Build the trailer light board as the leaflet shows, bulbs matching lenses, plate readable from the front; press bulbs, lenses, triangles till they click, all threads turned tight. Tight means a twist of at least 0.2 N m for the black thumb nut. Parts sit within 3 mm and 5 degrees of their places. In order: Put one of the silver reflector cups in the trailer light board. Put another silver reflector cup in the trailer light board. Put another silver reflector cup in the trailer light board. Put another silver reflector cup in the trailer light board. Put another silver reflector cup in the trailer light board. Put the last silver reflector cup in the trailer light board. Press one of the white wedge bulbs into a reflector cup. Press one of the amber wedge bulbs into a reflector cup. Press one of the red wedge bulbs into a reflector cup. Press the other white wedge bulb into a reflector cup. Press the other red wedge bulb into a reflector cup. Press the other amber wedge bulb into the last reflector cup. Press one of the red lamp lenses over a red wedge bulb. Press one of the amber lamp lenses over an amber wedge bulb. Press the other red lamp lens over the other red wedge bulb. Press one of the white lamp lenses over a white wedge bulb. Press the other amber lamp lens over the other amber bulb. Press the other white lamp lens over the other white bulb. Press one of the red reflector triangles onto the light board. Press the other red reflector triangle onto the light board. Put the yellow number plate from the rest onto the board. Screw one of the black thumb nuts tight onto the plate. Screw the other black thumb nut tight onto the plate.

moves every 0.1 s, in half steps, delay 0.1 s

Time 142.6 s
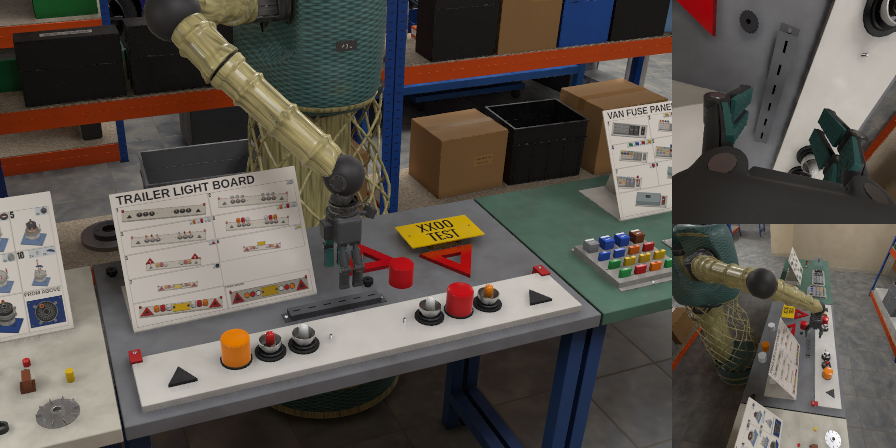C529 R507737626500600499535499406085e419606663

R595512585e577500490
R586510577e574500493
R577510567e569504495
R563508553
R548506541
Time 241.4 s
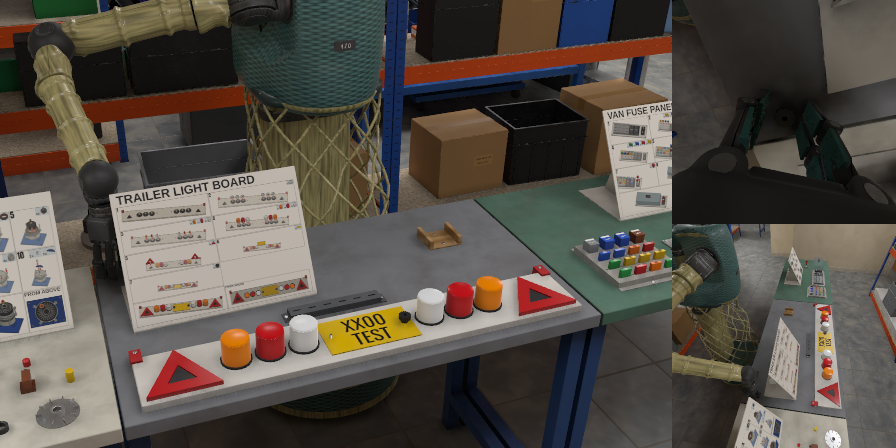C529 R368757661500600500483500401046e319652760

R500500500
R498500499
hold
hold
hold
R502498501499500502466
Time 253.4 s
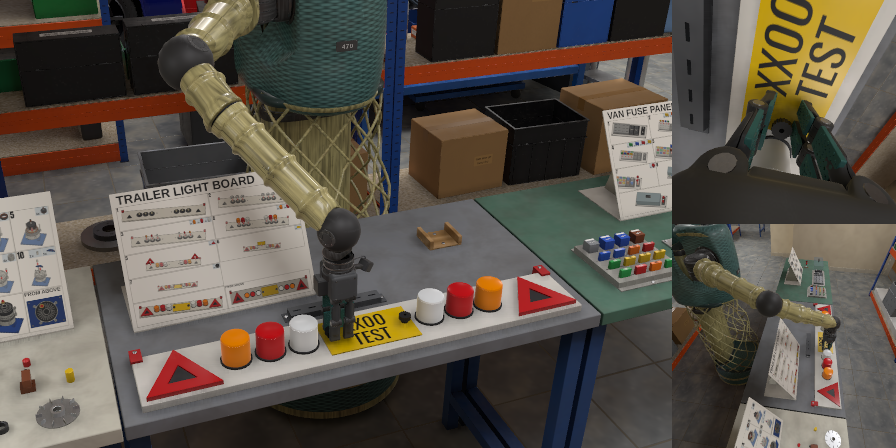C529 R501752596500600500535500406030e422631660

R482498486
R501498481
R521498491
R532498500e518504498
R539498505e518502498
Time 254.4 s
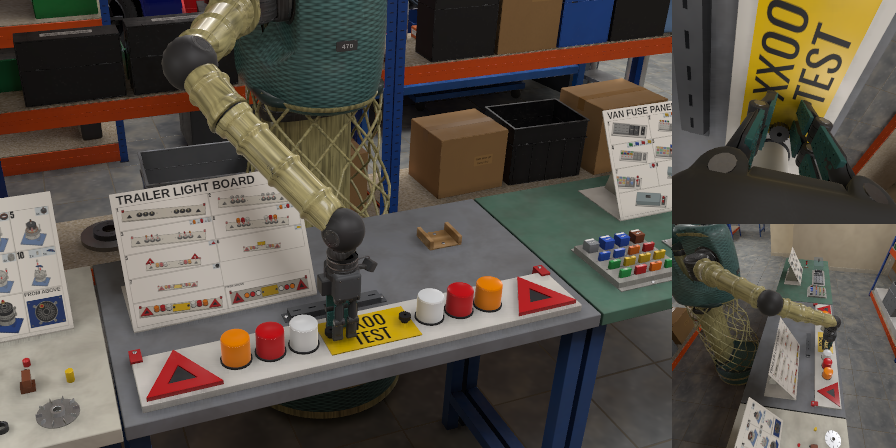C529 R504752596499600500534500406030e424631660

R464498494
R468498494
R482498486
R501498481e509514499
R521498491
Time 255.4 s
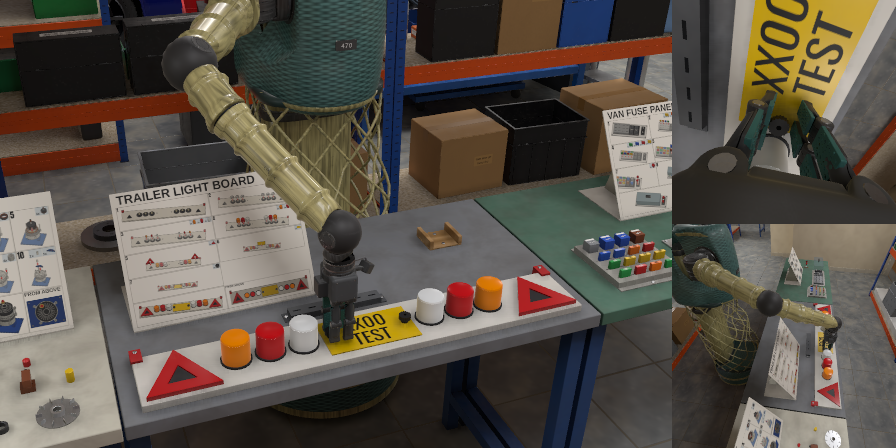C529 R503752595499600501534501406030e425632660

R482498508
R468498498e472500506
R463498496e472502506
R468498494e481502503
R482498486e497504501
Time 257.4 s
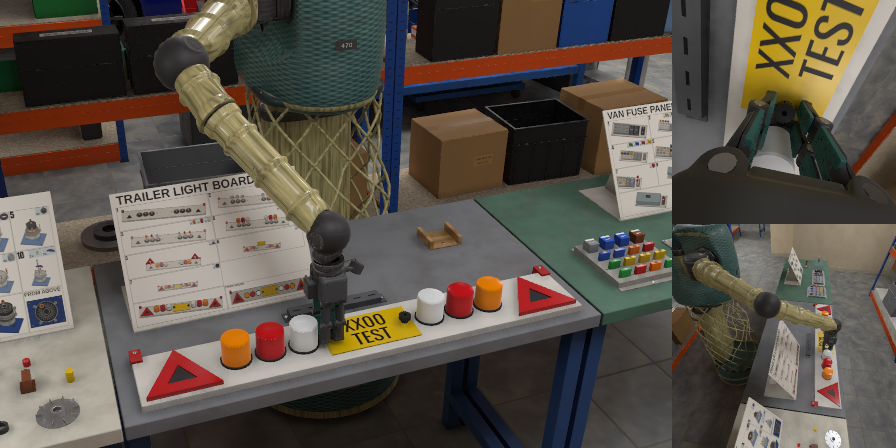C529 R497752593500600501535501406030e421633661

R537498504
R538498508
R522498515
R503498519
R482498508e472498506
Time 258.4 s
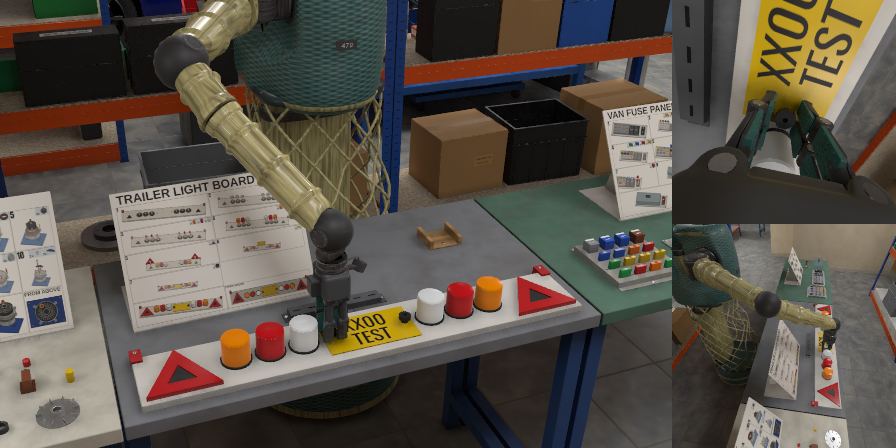C529 R498752595500600500535500406030e420631661

hold
R499498508
R500498506
R503498499
R507498488
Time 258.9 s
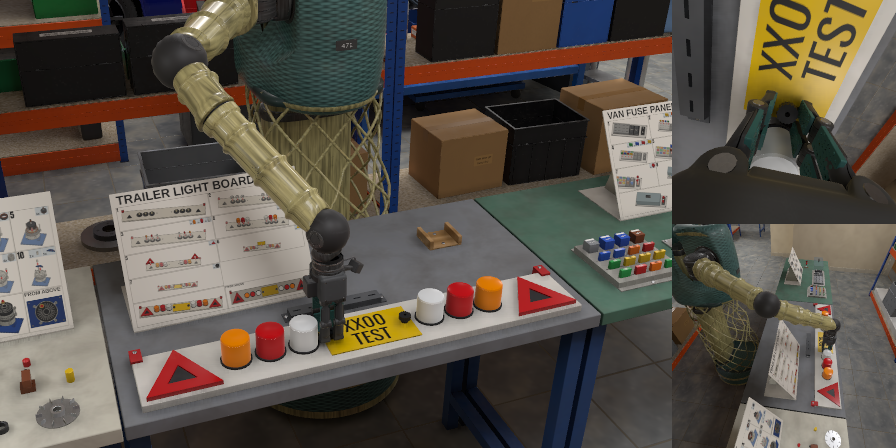C529 R497752594500600499534499406030e419631661

R516498487
R527500498
R535500503e519508497
R538500507
R530498512
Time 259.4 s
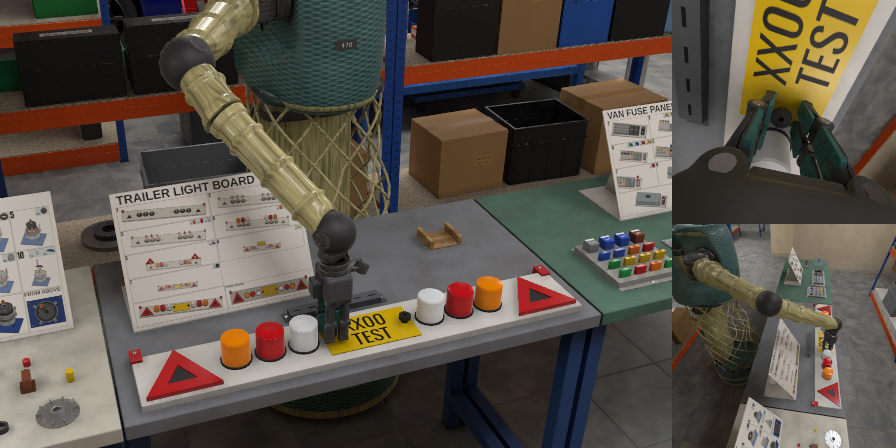C529 R500752594499600501534501406031e423632660

R510498517
R489498513
R471498502
R465498495
R465500495
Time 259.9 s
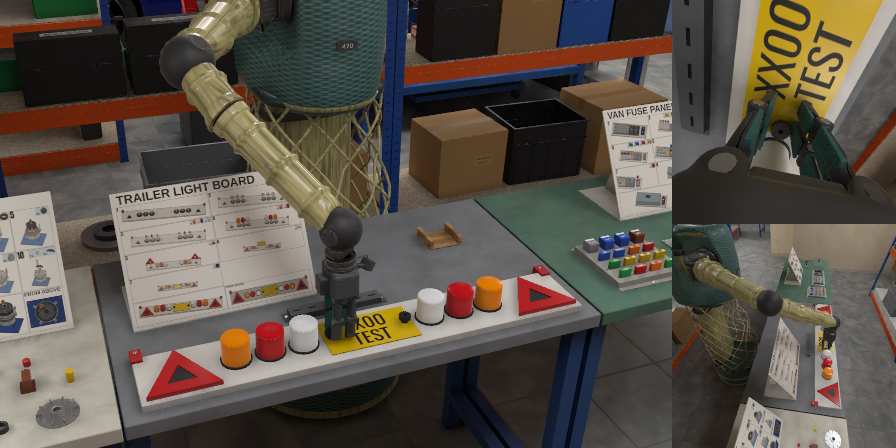C529 R502752596500600500535500406030e422631660

R476500490
R492500482
R514500486
R529500498e518506498
R535498503e519506497
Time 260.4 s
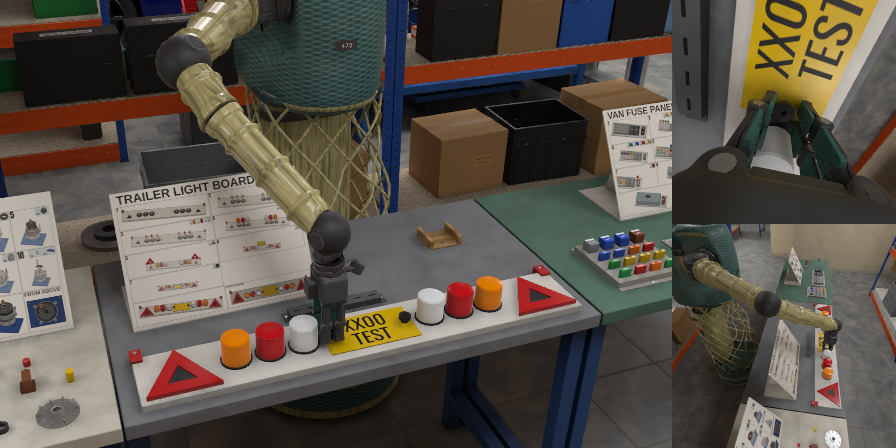C529 R498752593500600501535501406030e422632661

R538498507
R530498512
R514498518
R494498515
R473498502
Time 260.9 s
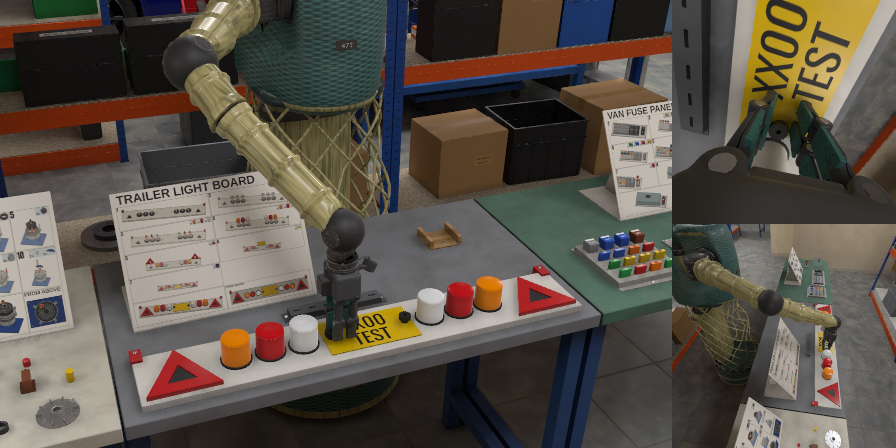C529 R504752596499600501534501406029e425631660

R463498496
R460500493e477504504
R471500493501496503500e483506504
R490500494501486503500
R504500495499474502503
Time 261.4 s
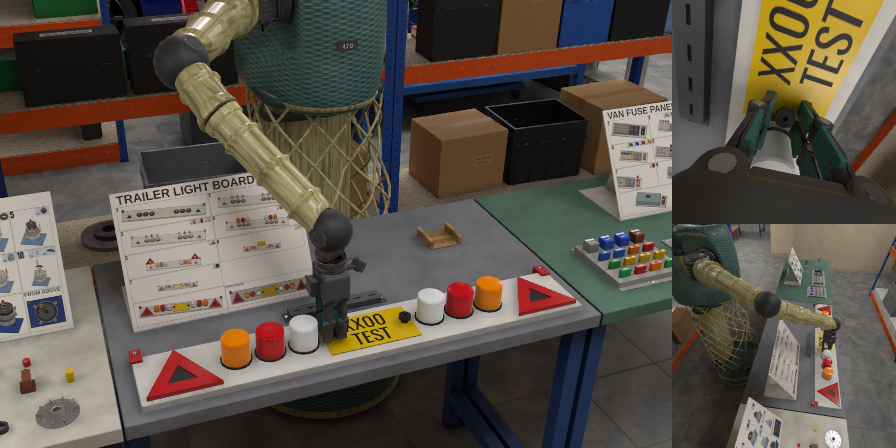C529 R498752595500600500537500407029e420632661

R504500500500464500500
R504498500500472500500
hold
R502500501
R501500503500500500478
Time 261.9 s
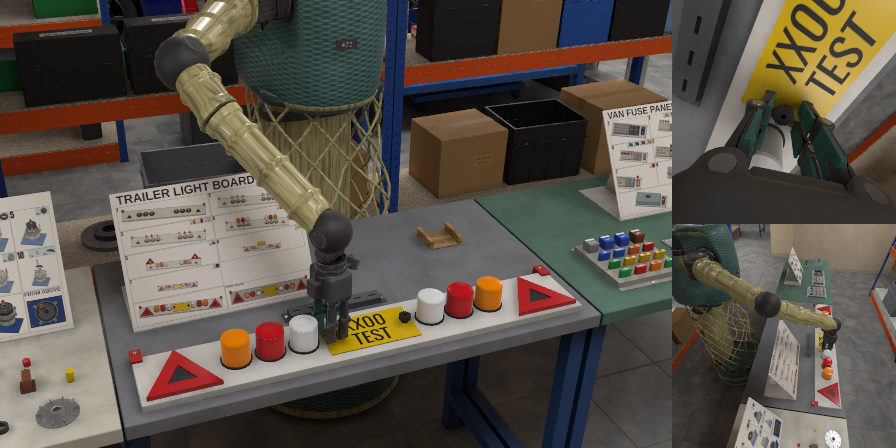C529 R498752594500600500556500417032e421632661

hold
hold
hold
hold
R501498498500510500500
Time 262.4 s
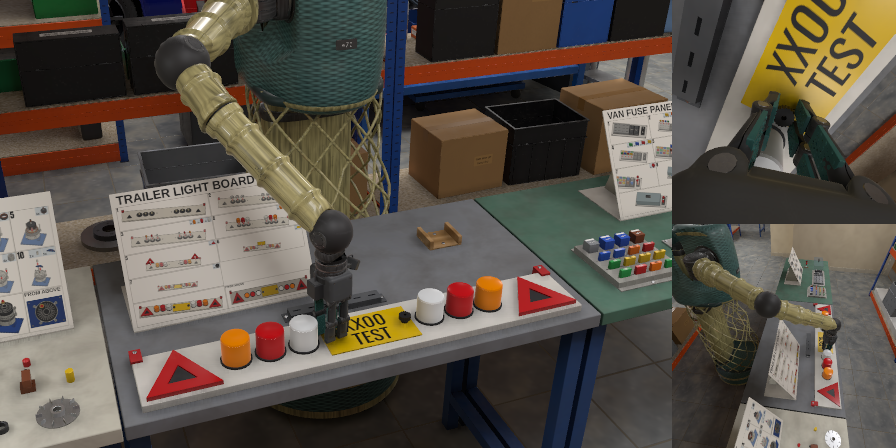C529 R499752594500600500556500417023e421632661

R501498498500522500500e500502500
R503498499500530500500
R503498499500534500500
R503498499500536500500
R502498501500536500500e497500501
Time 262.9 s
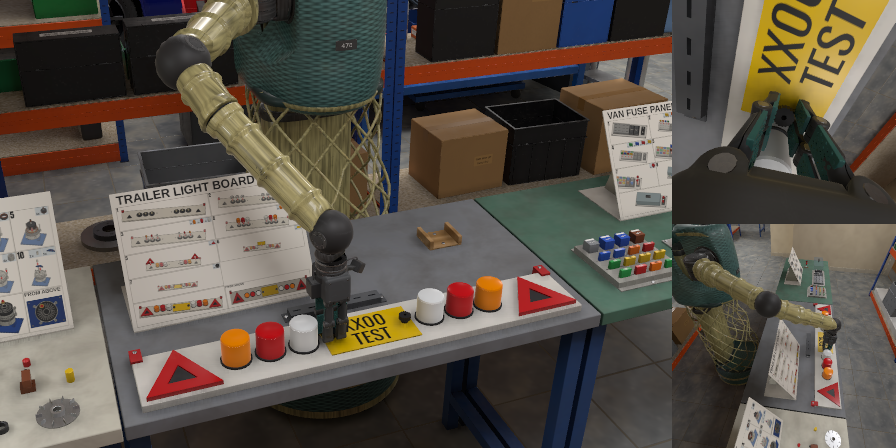C529 R499752594500600500537500407023e421632661

R502498501500534500500
R502498501500534500500
R502498501500526500500
hold
hold
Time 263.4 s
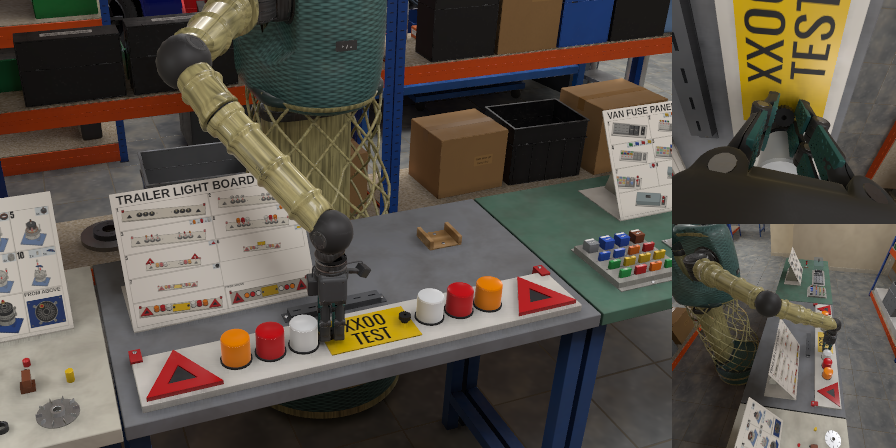C529 R499752594500600500513500401023e421631661

R502498501500504500510
R502498501500504500509
hold
R500500500
R500500500500500500507
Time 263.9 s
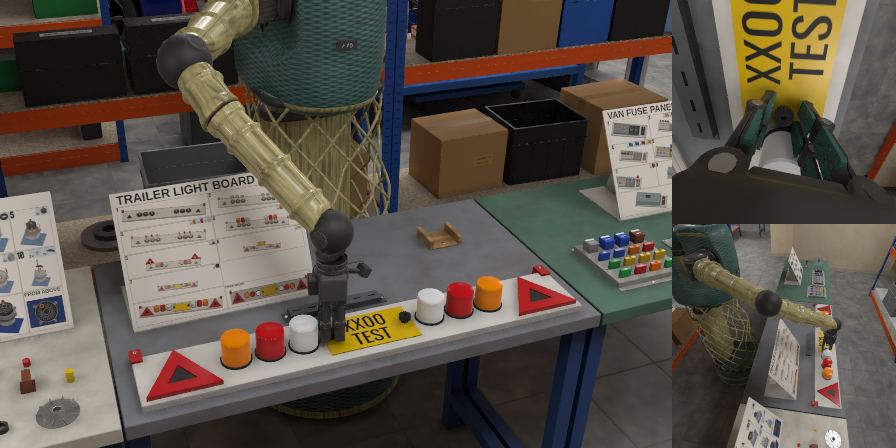C529 R499752594500600500511500401033e422631661

R500488500
R501470503500500500540
R501446509500500500540
R500428515500500500540e471454508
R500408522500500500537e464450509
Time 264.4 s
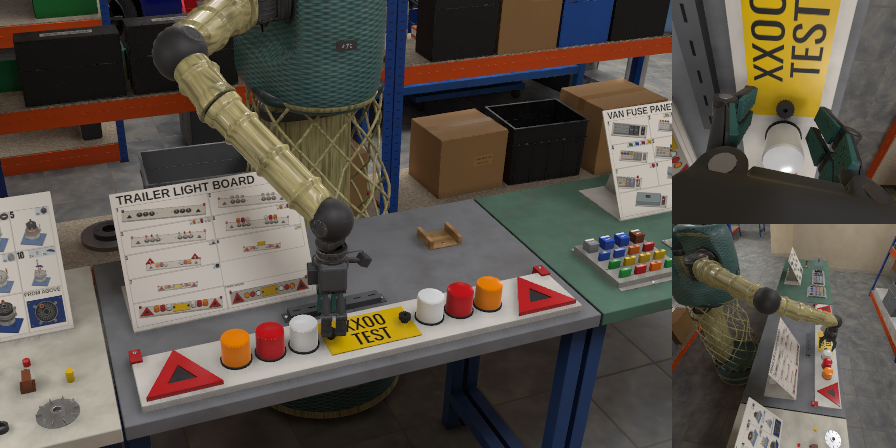C529 R499744595500600500511500401087e420627661

R500394528e463436513
R500394528e464440514
R501404524e471448514
R501424520e478458513
R500438515e483466510
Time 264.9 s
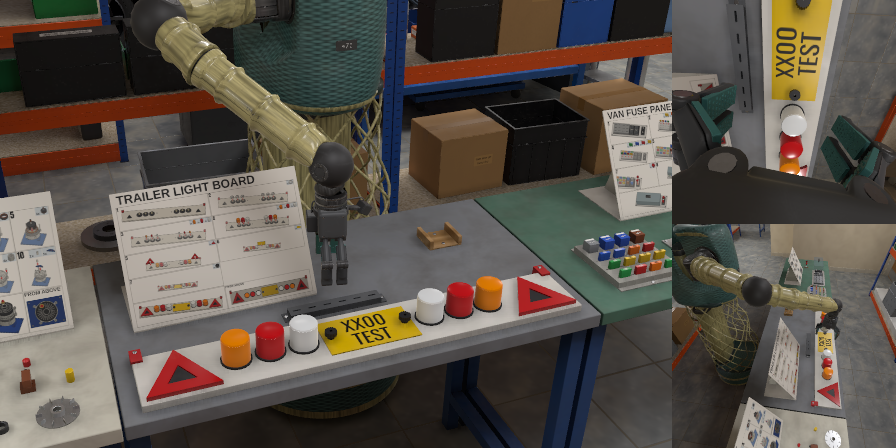C529 R498717602500600500511500401112e410611664

R500456511e489480506
R502472507
R500486504
hold
hold
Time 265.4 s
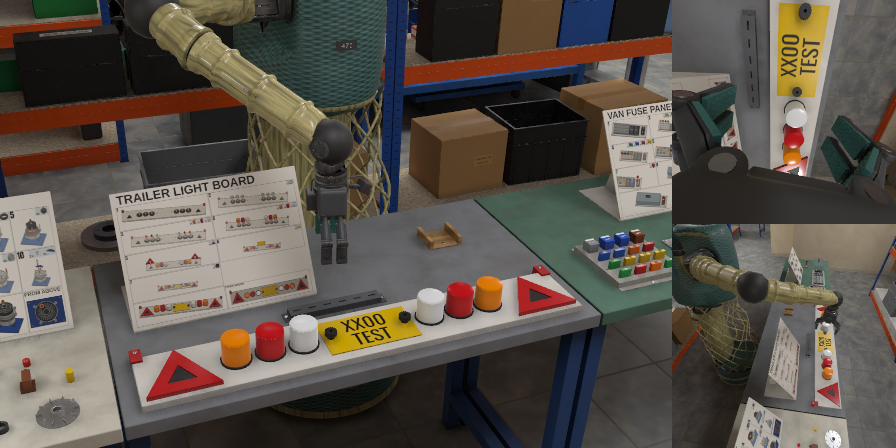C529 R498709604500600500511500401112e407605666

hold
hold
R504498501
hold
R504498501
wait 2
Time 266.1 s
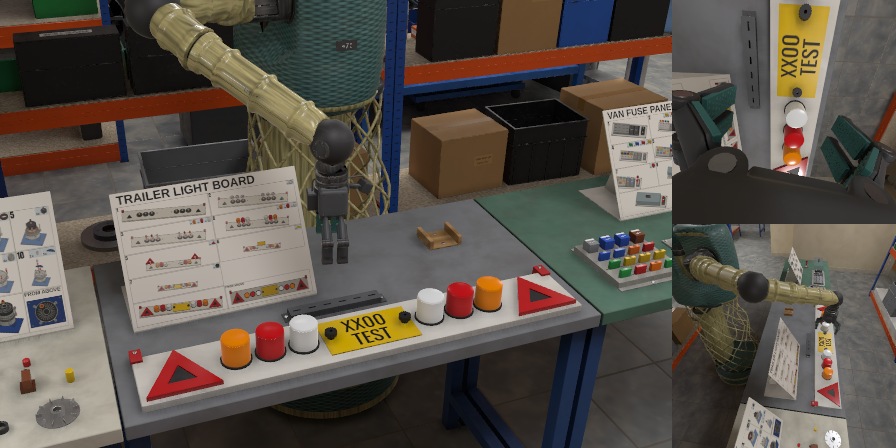C529 R499709604500600500511500401112e407605666

hold
hold
hold
hold
hold
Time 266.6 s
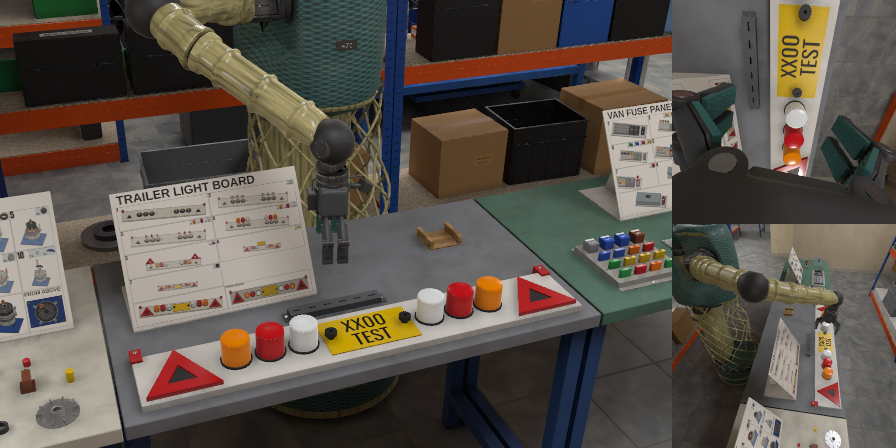C529 R499709604500600500511500401112e407605666

hold
hold
hold
hold
hold
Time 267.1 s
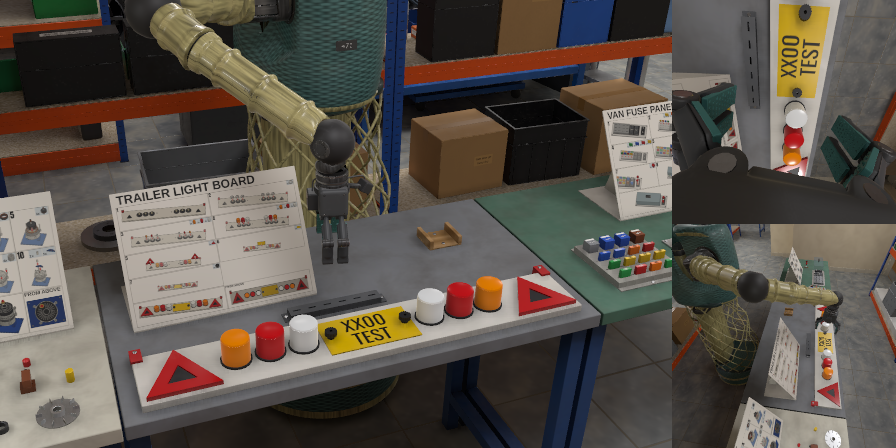C529 R499709604500600500511500401112e407605666

done
